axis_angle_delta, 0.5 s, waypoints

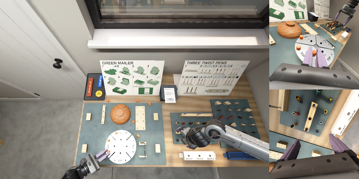R 219 -299 990, 0 0 -100, -86 -51 0, 94. L 134 167 975, 54 -75 -39, -77 -63 14, 16. Base. Head 0 69. Camera 216 0 1813, 36 0 -93, 0 -100 0

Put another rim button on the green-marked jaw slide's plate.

right position: 0.0 0.0 0.0
left position: -0.5 1.1 -2.6; rotation: 0.26 -0.91 -0.33 9.0; gripper: 0.0
